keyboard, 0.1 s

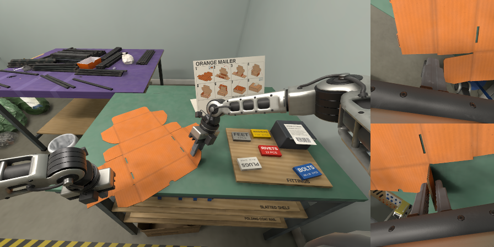R 41 482 350, -34 92 -22, 76 40 51, 14. L -261 474 184, -7 99 11, 96 4 28, 0. Base. Head -15 43. Camera 526, 0 68 74, 100 0 0

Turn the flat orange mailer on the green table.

R> f1
